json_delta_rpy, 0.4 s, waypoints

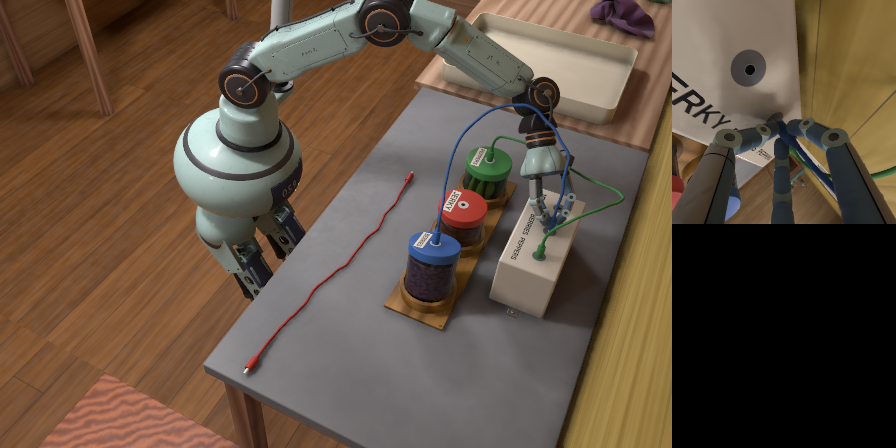R 708 -1 157, 45 -54 -71, 45 -55 70, 12, tips 0 -15 147, 14 4 147, -12 4 147. Base. Camera 775 -1044 1106, -34 61 -71, 88 48 0

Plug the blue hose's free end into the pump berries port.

{"arm": {"position": {"x": 0.3, "y": -0.8, "z": 3.6}, "rotation": {"roll": 0.5, "pitch": 0.6, "yaw": 0.0}, "grip": 0.00, "thumb": {"thumb_x": 0.0, "thumb_y": 0.1, "thumb_z": -0.4}, "index": {"index_x": -14.3, "index_y": -2.5, "index_z": -6.2}, "middle": {"middle_x": 14.4, "middle_y": -2.6, "middle_z": -6.9}}, "base": {"forward": -0.1, "left": -0.1, "turn_left": 0.0}}
